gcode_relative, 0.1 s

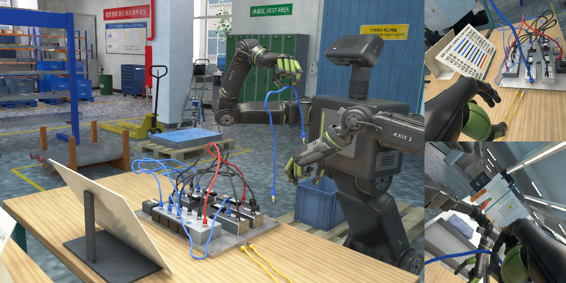R 327 18 514, 4 57 -82, -27 80 54, 0, tips 17 37 107, 20 51 108, 6 45 63, -10 43 56, -22 42 51. L 376 162 277, -16 -20 -97, -78 63 0, 36, tips 15 -21 124, 24 -72 126, 6 -72 125, -10 -40 66, -22 -39 59. Base. Camera 1086 925 612, -47 -85 -23, -88 47 3

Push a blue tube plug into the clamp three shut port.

T1 G91 G1 X-4.1 Y-6.0 Z1.2 A0.5 B-0.1 C2.1 S0.6
T2 G91 G1 X0.5 Y-11.7 Z-4.9 A0.0 B-0.2 C0.6 S35.7
